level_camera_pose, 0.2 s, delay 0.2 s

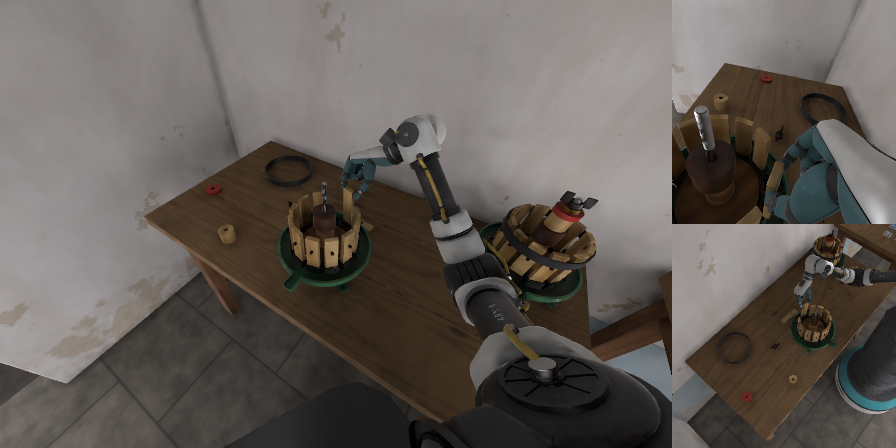R 49 420 523, -32 91 -26, -68 -3 73, 16, tips 16 25 124, 15 68 125, 6 44 66, -10 42 58, -21 41 53. Base. Head -26 43. Camera 632, 2 72 69, 100 -2 0
R512605381468591474432497573016t500500500i500500500m500500500r500500500l500500500 B500500500 E500500

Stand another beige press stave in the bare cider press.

R512608381468591474432497573001t500506499i501494499
